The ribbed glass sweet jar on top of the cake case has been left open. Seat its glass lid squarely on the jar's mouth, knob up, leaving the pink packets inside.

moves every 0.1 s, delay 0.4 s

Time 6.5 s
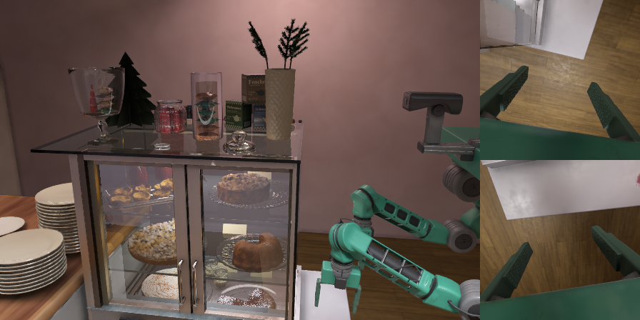C516 R609697590494600494503506600104e700670589 L572697521495600508598507480104e658666482

hold
R500499500 L500499500
R500496500e500496500 L500496500e500496500
R500492500e500492500 L500492500e500492500
R500487500e500487500 L500488500e500487500
R500484500e500484500 L500484500e500484500
R500480500e500480500 L500480500e500481500
R500477500e500478500 L500477500e500478500
R500474500e499475500 L500474500e499475500
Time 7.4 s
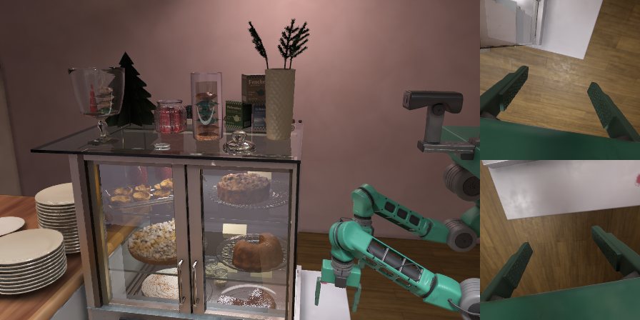C516 R609696590494600494503506600104e700668589 L572695521495600508598507480104e658665482

R500472500e499474500 L500472500e499474500
R500473500e499474500 L500473500e499475500
R500476500e500476500 L500476500e500476500
R500479500e500478500 L500478500e500477500
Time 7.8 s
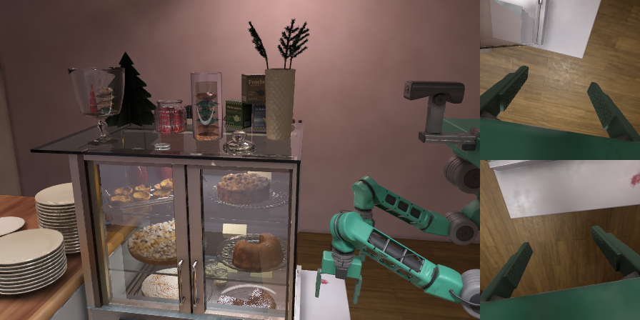C516 R609688590494600494503506600104e700660589 L572687521495600508598507480104e658657482

R500478500e500478500 L500478500e500477500
R500478500e500477500 L500477500e500477500
R500477500e500477500 L500477500e500477500
R500476500e500476500 L500476500e500476500
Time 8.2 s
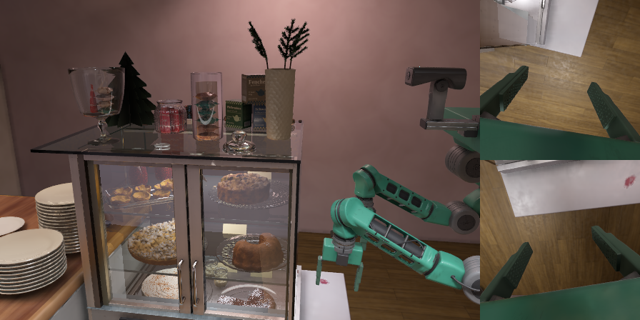C516 R609677590494600494503506600104e700650589 L572677521495600508598507480104e658647482

R500476500e500476500 L500476500e500476500
R500475500e500475500 L500475500e500476500
R500478500e500477500 L500478500e500477500
R500477500e500477500 L500477500e500477500
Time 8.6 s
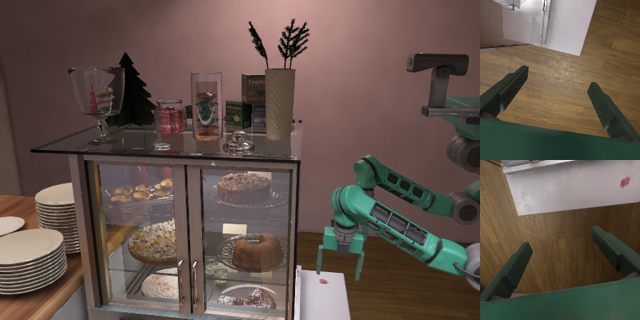C516 R609667590494600494503506600104e700641589 L572667520495600508598507480104e658637482

R500478500e500478500 L500478500e500477500
R500478500e500478500 L500478500e500478500
R500478500e500478500 L500478500e500478500
R500478500e500478500 L500478500e500478500
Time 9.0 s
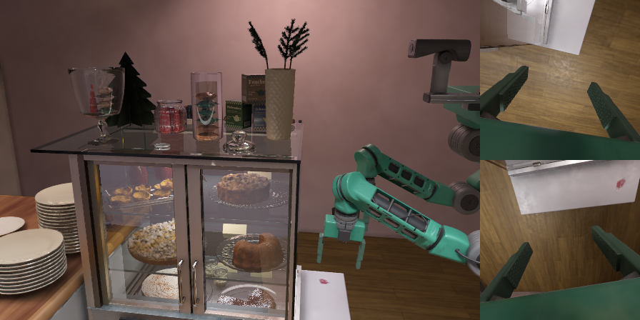C516 R609659590494600494503506600104e700631589 L572659520495600508598507480104e658628482

R500478500e500478500 L500478500e500478500
R500479500e500478500 L500479500e500479500
R500479500e500479500 L500479500e500479500
R500478500e500479500 L500478500e500478500
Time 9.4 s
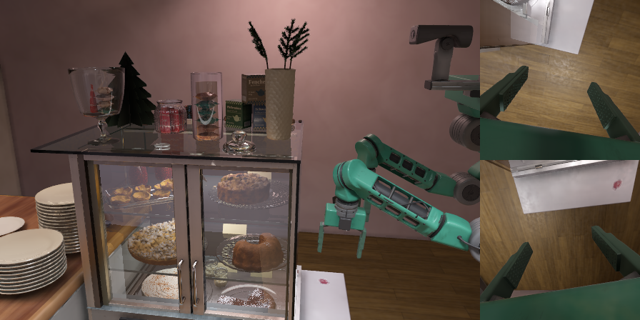C516 R609650590494600494503506600104e700622589 L572650520495600508598507480104e658619482

R500478500e500478500 L500478500e500478500
R500479500e500478500 L500479500e500478500
R500479500e500478500 L500479500e500479500
R500478500e500478500 L500478500e500478500
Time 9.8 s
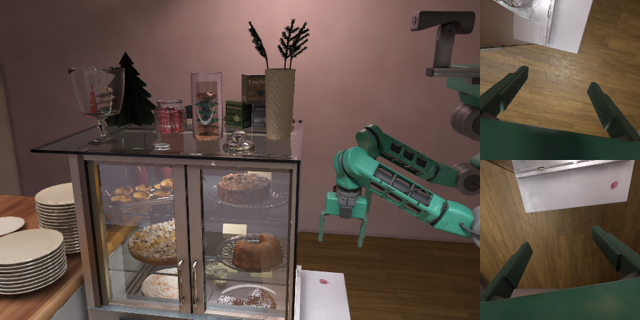C516 R609641590494600494503506600104e700613589 L572641520495600508598507480104e658610482

R500477500e500478500 L500477500e500478500
R500478500e500479500 L500478500e500478500
R500479500e500479500 L500479500e500479500
R500480500e500480500 L500481500e500480500
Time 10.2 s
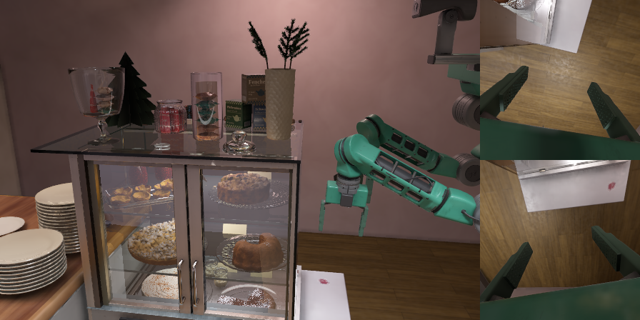C516 R609631590494600494503506600104e700604589 L572631520495600508598507480104e658601482

R500483500e500481500 L500483500e500481500
R500486500e501484500 L500486500e501483500
R500490500e502487499 L500490500e501487499
R500494500e501493499 L500494500e501493499
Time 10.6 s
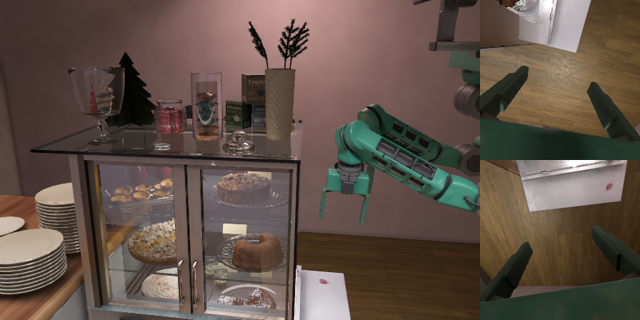C516 R609622590494600494503506600104e700595589 L572622521495600508598507480104e658592482

hold
hold
hold
hold
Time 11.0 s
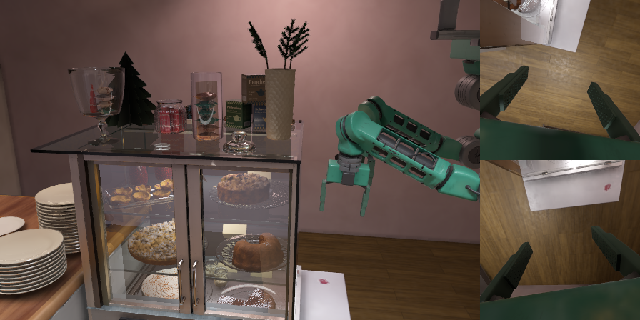C516 R609616590494600494503506600104e700589589 L572616521495600508598507480104e658585482

L497496497500497500474
L492491493501493501500
L486483488502487502500
L483479484502483502500
L481475481502480502500
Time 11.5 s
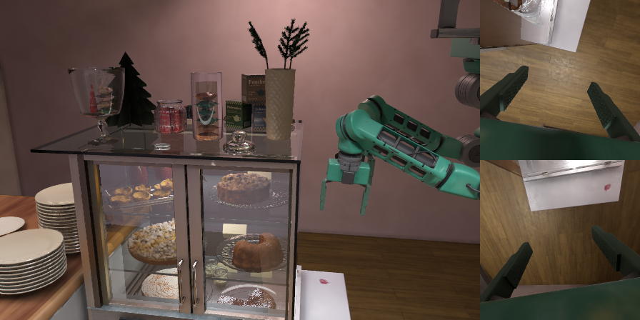C516 R609616590494600494503506600104e700588589 L572615521495600508598507480104e658585482

L482475480502480502500
L482475479503480502500
L483476478503481502500
L484475478503481502500
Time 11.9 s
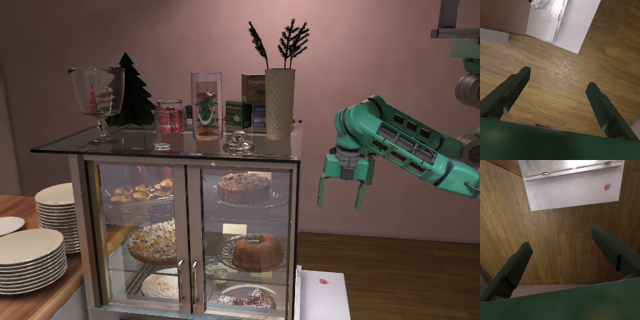C516 R609616590494600494503506600104e700588589 L569611517492599509599508492097e655583481

L485474477503480502500
L486475477503480502500
L487476477503481502500
L488475476503480503500
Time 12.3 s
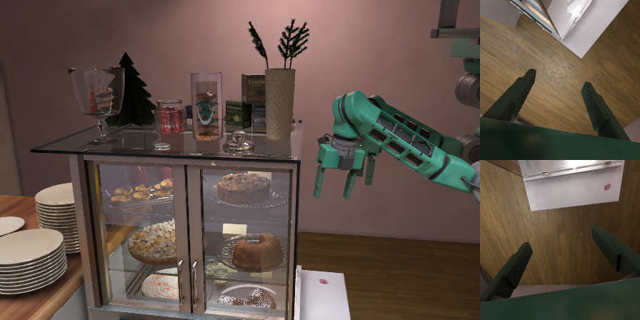C516 R609616590494600494503506600104e700588589 L561601509487599510597511521078e650580480

L488475475503480503500
L489475475504480502500
L490475475504481502500
L492474474504481502500
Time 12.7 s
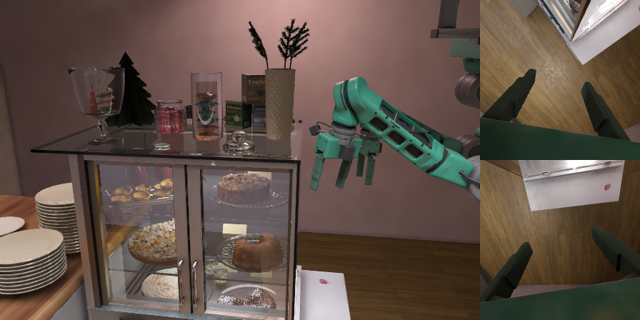C516 R609616590494600494503506600104e700588589 L555591500482598510587511547078e646577478

L493475474504481502500
L493475473504481503500
L494475473504481503500
L495476473504481503500
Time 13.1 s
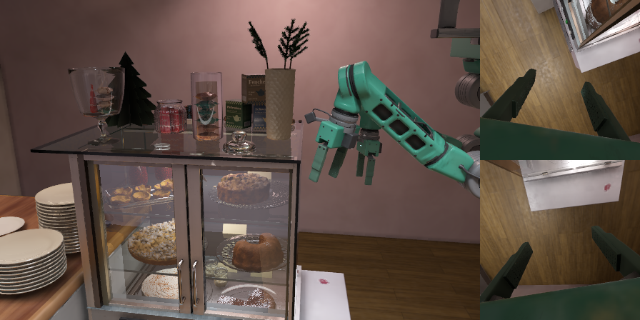C516 R609616590494600494503506600104e700588589 L550579488475596509568511573078e642573476

L496475472505480503500
L497475473505481503500
L498476474505482502500
L499481479503486502500
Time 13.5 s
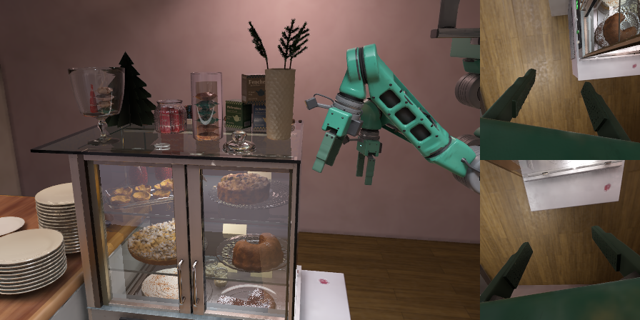C516 R609616590494600494503506600104e700588589 L547570479470595508549508587078e639569473

L499487485502490501500
L500494493501495501500
hold
L500500500
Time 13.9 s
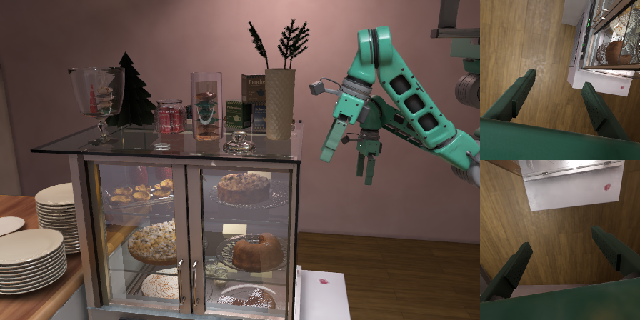C516 R609616590494600494503506600104e700588589 L546559467465593505520502598078e637565469

L500500500500500500500
hold
L500500500 B501500497
B505501487
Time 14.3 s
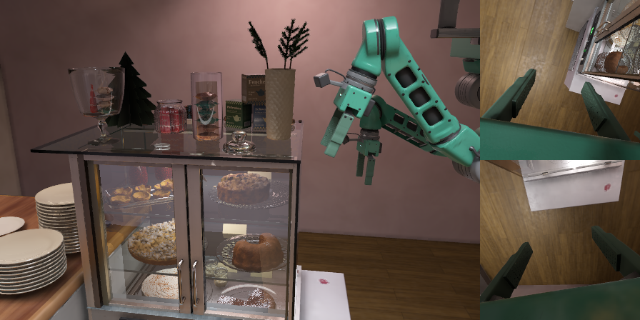C516 R609616590494600494503506600104e700588589 L545556463463593504511500599078e637563468

B511502472
B517504457
B522504445
B525505435
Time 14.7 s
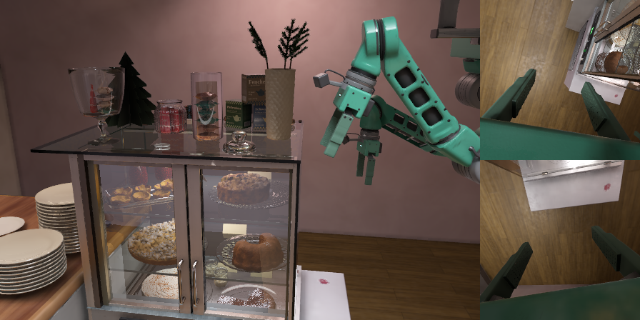C516 R609616590494600494504506600104e700588589 L545556463463593504511500599078e636563468

B528505427
B529505424
B530504424
B529504426
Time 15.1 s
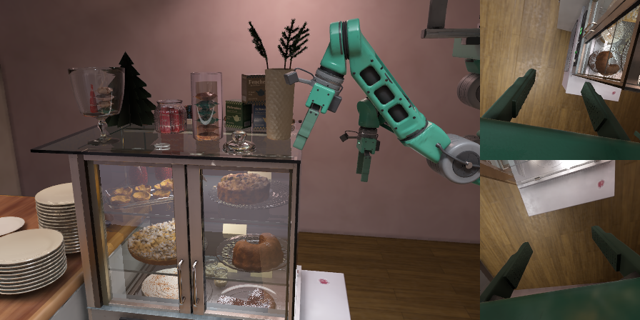C516 R610616600493600495517507598104e700588587 L530556483464593509524500597078e623563474

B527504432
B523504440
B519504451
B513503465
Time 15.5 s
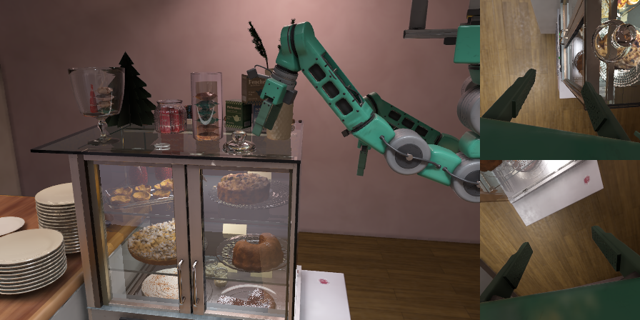C516 R615615616492600496537507593104e700588584 L511556519467593516544500590078e601563490

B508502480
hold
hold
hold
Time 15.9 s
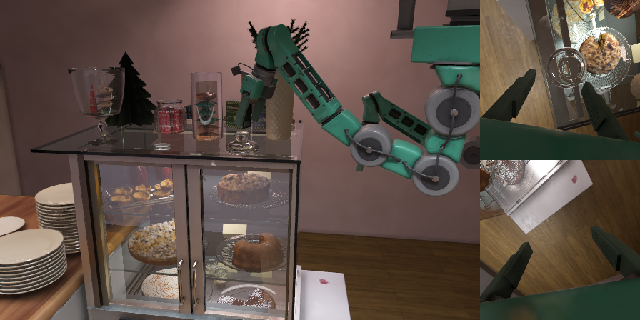C516 R620615628491600498552507585104e699588582 L502556549470593521558500581078e585563507

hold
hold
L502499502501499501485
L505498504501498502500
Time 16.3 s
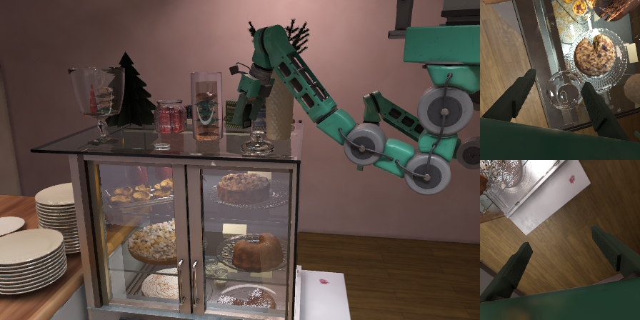C516 R621616629491600498554506584104e699588581 L501556552470593522560500580078e582563510

L514500507502496504500
L521504507503494504500
L523514504502493502500
L518522501500494499500
L510525500499496497500
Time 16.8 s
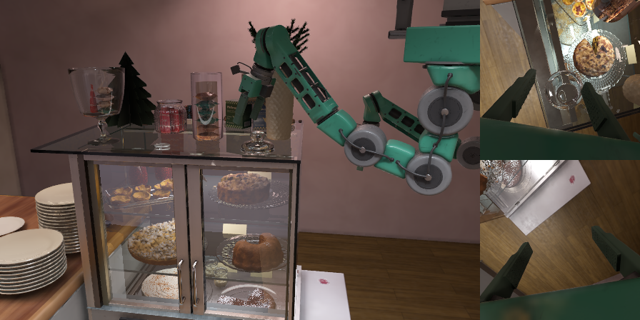C516 R621616629492600498554506584104e699588581 L502555553469592523559500581078e583564510

L505522499498497497500
L501517499498498497500
L500512499
L499507500
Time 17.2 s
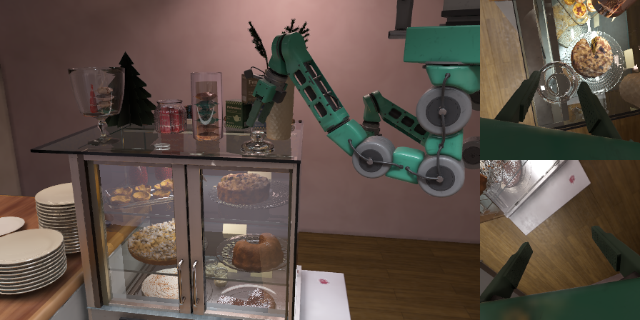C516 R621616629492600498554506584104e699588581 L510560555463590522552500586063e590572510

hold
hold
hold
L500500500500500500471
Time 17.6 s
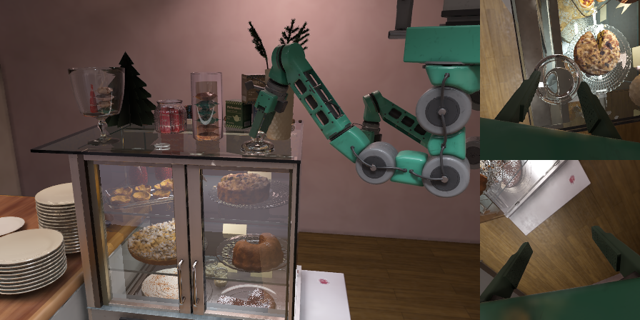C516 R621616629492600498554506584104e699588581 L512567554466592519549500587063e591576509

hold
hold
hold
hold
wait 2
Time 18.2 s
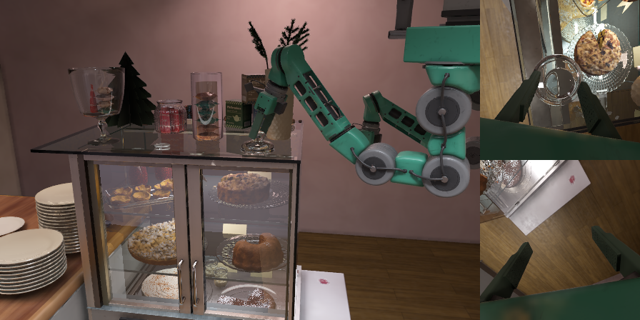C516 R621616629492600498554506584104e699588581 L511568554466592519549500587063e591576509

hold
hold
hold
hold
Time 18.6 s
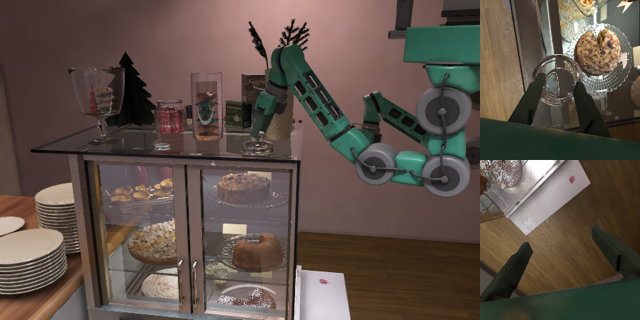C516 R621616629492600498554506584104e699588581 L511568554466592519549500587047e591576509

hold
L500497500
L498492499500499500500
L492482498
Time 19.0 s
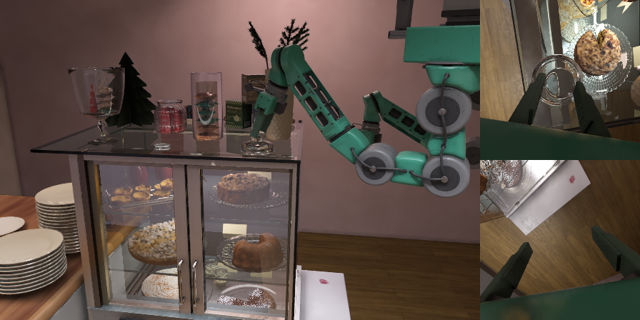C516 R621616629492600498554506584104e699588581 L511568554466592519549500587046e591576509

L483474498500498500500
L474466497500498500500
L467463495500497500500
L461460494500496501500
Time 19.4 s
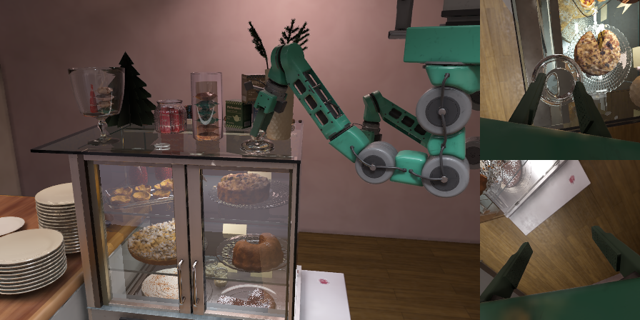C516 R621616629492600498554506584104e699588581 L511566554466592519548500588046e591575510

L458462494501495501500
L457463494501495501500
L456464493500495501500
L456465494500496501500
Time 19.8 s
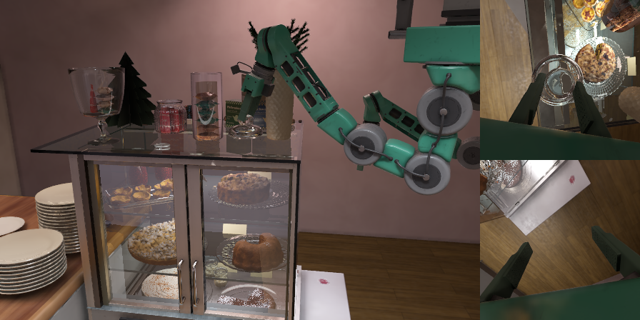C516 R621616629491600498554506584104e699588581 L500553553467593517546500589046e583563512

L455466494500496501500
L456467494500496501500
L458468494500496501500
L461471495
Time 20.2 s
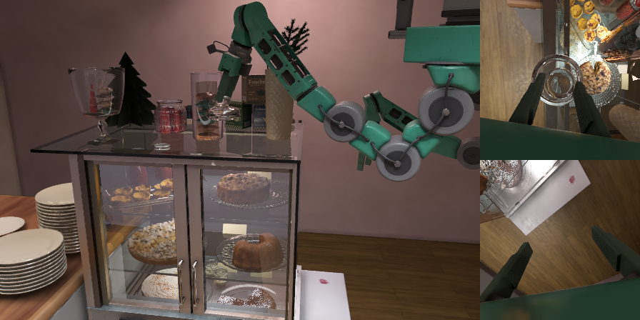C516 R621615629491600498554506584104e699588581 L483539551466593515539500592046e569548515

L464474496
L468477496501499501500
L476482496e501455495
L484488498
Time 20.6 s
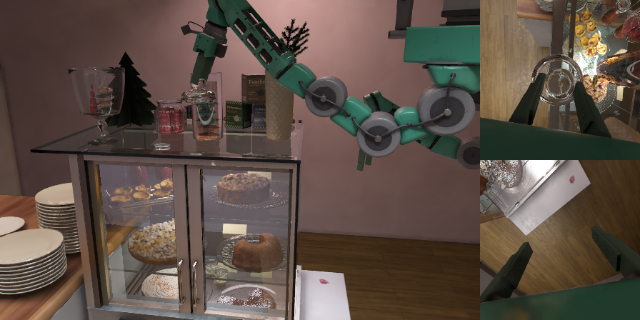C516 R621615629491600498554506584104e699588581 L467528548465593513535500594046e556532516

L492494500500500501500
hold
hold
hold
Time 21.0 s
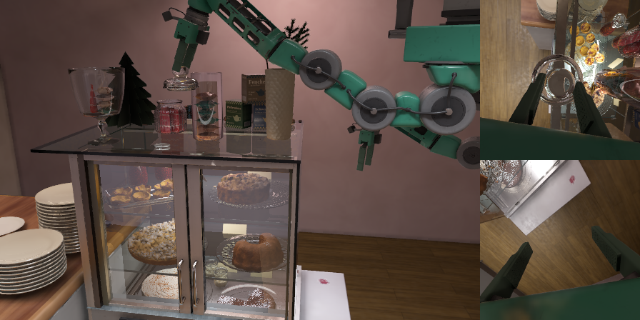C516 R621615629491600498554506584104e699588581 L454518547465593513534499594046e551514515

hold
B502503496
B506512484
B512524467
B519536451
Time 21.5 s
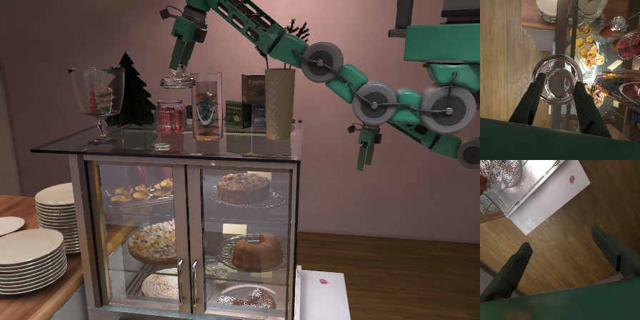C516 R621616629492600498554506584104e699588581 L453517547464592513534500594046e552509514

B524545439
B528551431
B530553428
B530553428
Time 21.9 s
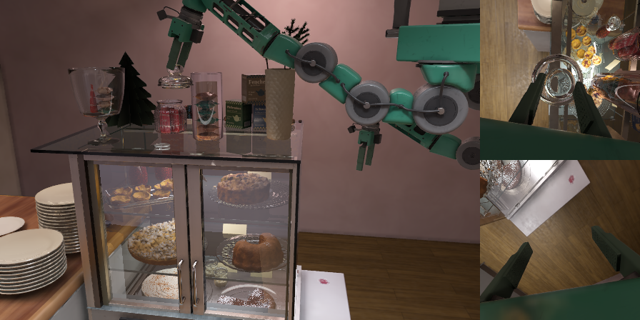C516 R621616629491600498556506583104e697588577 L450517551465592514536500593046e546510517

B528550432
B524543441
B518533454
B512522469
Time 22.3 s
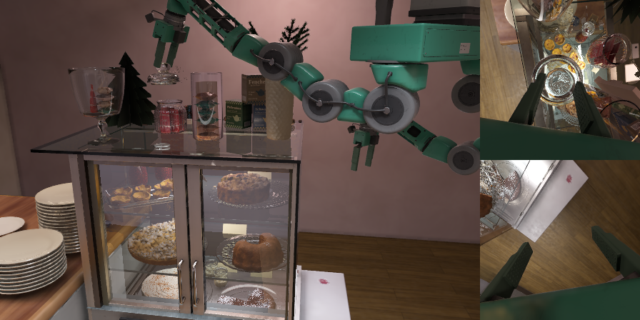C516 R617616627491600500572507569104e682588563 L434517586468593521554500584046e523509532

B505510486
hold
hold
hold
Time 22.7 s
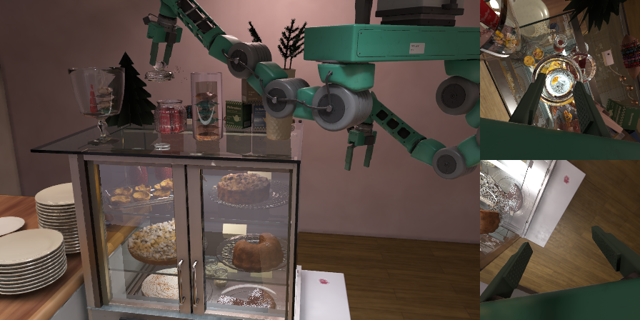C516 R613615627491600501583507556104e666588552 L426517618472592526568500573046e504509549

hold
hold
L501502503
L502505506500502500500
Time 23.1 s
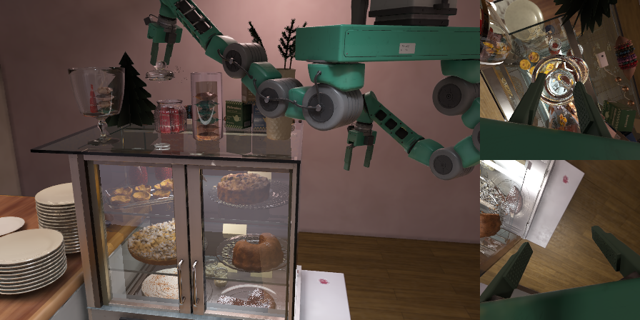C516 R613616627491600502584506554104e664588551 L426517622473592527570500572046e502510551

L504512511500504500500
L505516516500506500500
L507523522500509500500
L508526525500511500500
L507525523500509500500
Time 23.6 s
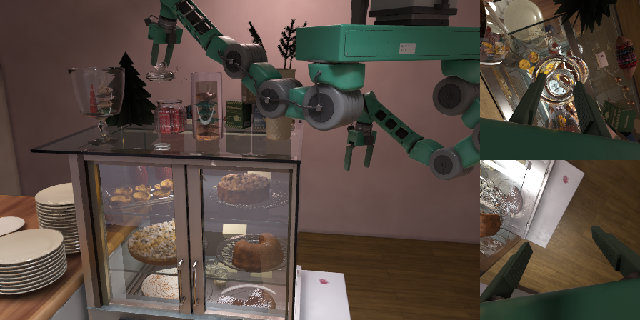C516 R613616627491600502584506554104e664588551 L426518623473592527570500571046e502510552

L506520519501506500500
L504513514
L502509509500501500500
hold
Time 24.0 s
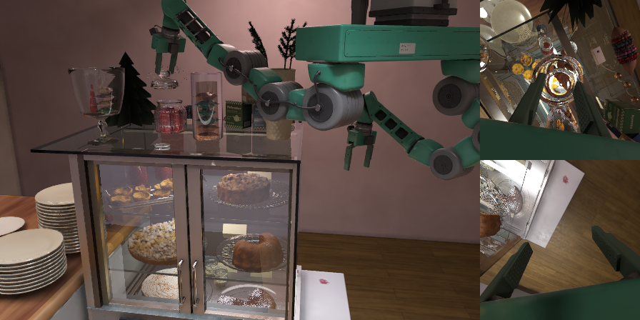C516 R613616627491600502584506554104e664588551 L429527631476593530578500562046e502516555

hold
L500499500
hold
hold
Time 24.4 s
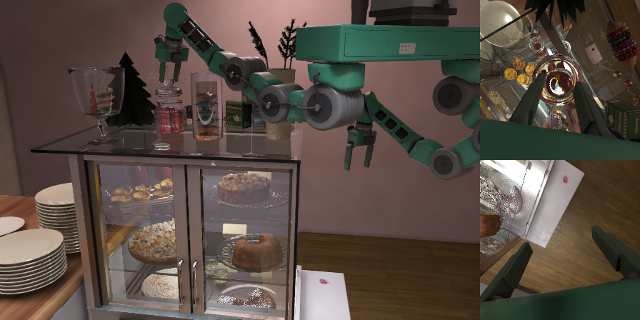C516 R613616626491600502584506554104e664588551 L431534637478592532581499558046e503519557

L500500499
L501502499
L501504499
L501505500501500501500
L501505500
